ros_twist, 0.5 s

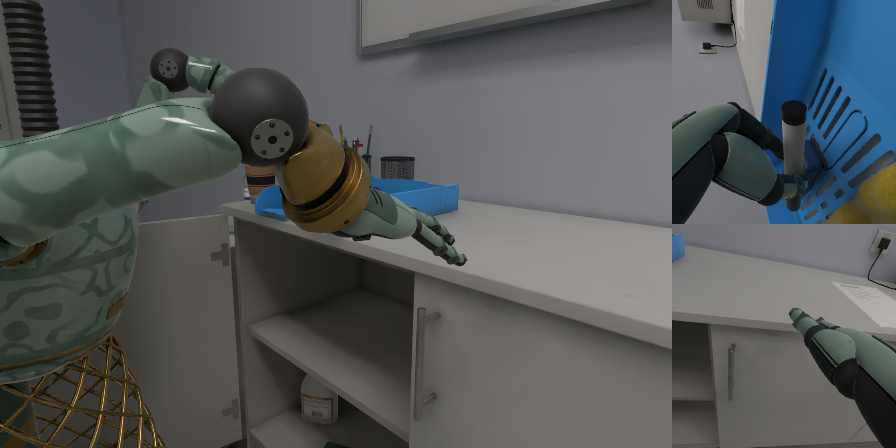R 476 -229 377, -8 54 -84, 98 20 3, 24, tips 47 87 63, 23 120 81, 4 127 88. L 513 241 391, 38 52 -76, -81 59 0, 6, tips 13 -25 104, 13 -49 106, 6 -38 53. Camera 431 -611 508, 4 98 -22, 100 -4 -1

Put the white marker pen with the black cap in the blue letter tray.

right_twist: {linear: {x: 0.000, y: 0.000, z: 0.000}, angular: {x: 0.00, y: 0.00, z: 0.00}}
right_gripper: {position: 0.024}
right_thumb: {thumb_x: 0.000, thumb_y: 0.000, thumb_z: 0.000}
right_index: {index_x: 0.000, index_y: 0.000, index_z: 0.000}
right_middle: {middle_x: 0.000, middle_y: 0.000, middle_z: 0.000}
left_twist: {linear: {x: 0.004, y: 0.007, z: -0.049}, angular: {x: 0.06, y: -0.04, z: 0.00}}
left_gripper: {position: 0.000}
left_thumb: {thumb_x: 0.000, thumb_y: 0.000, thumb_z: 0.000}
left_index: {index_x: 0.000, index_y: 0.000, index_z: 0.000}
left_middle: {middle_x: 0.000, middle_y: 0.000, middle_z: 0.000}
